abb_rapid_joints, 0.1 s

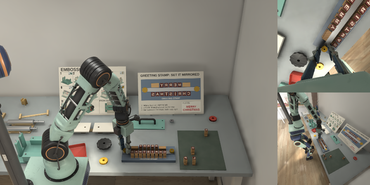R joints 74 30 35 131 -38 28 -149, 287 -246 854, 0 0 -100, -65 -76 0, 30. Torso joints 357. Base. Camera -854 -426 2015, 81 7 -58, 5 -100 -4
MoveAbsJ [74.5,30.2,34.7,131.1,-37.5,28.3,-148.9], vmax, fine, tool0;
g_MoveTo 30.0;
Set_torso [357.3];
Set_base [0.0,0.0,0.0];

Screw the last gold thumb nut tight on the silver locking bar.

MoveAbsJ [74.4,30.2,34.7,131.1,-37.5,28.3,-148.9], vmax, fine, tool0;
g_MoveTo 18.0;
